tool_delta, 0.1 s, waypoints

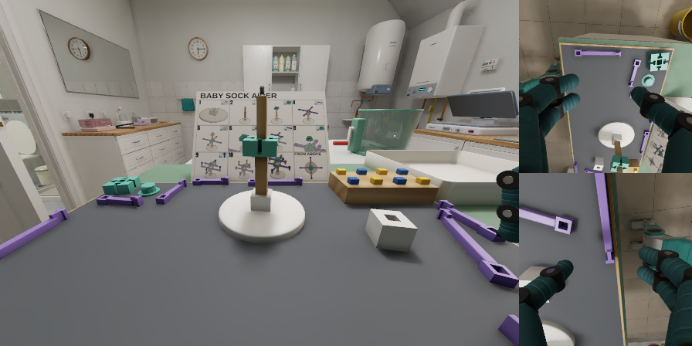R 256 113 101, -1 100 0, -7 0 -100, 69, tips 0 -44 145, 12 43 146, -12 42 147. L -381 -100 233, 0 100 0, 0 0 100, 55, tips 0 37 145, 12 -36 147, -12 -36 147. Base. Head 0 20. Camera 210, 0 34 94, 100 0 0

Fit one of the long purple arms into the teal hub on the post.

R513504521500501491501t500500500i500500500m500500500 L500501500t500501500i500500500m500500500 B500501500 E501500
